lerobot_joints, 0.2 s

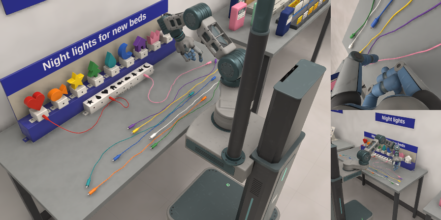R joints 58 -54 49 80 54 62 -58, 489 -323 53, -37 -35 -86, 91 5 -42, 18, tips 0 -39 157, -16 0 127, 0 -2 144, 22 0 96. Torso joints 575. Base. Camera -391 924 1056, 49 -56 -67, -75 -66 0
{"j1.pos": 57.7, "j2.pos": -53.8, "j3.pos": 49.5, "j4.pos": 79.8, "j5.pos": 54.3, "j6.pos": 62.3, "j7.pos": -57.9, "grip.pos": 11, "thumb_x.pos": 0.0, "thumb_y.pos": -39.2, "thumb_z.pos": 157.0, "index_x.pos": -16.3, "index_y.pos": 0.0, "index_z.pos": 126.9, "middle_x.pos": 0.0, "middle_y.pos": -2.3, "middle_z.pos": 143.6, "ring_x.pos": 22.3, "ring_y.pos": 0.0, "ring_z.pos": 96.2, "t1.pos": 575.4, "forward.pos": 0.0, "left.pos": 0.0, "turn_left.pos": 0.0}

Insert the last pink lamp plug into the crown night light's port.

{"j1.pos": 51.3, "j2.pos": -41.5, "j3.pos": 53.9, "j4.pos": 73.8, "j5.pos": 61.7, "j6.pos": 64.3, "j7.pos": -63.5, "grip.pos": 2, "thumb_x.pos": 0.0, "thumb_y.pos": -39.5, "thumb_z.pos": 156.6, "index_x.pos": -17.2, "index_y.pos": 0.0, "index_z.pos": 127.1, "middle_x.pos": 0.0, "middle_y.pos": -11.5, "middle_z.pos": 135.7, "ring_x.pos": 23.4, "ring_y.pos": 0.0, "ring_z.pos": 98.7, "t1.pos": 575.4, "forward.pos": 0.0, "left.pos": 0.0, "turn_left.pos": 0.0}
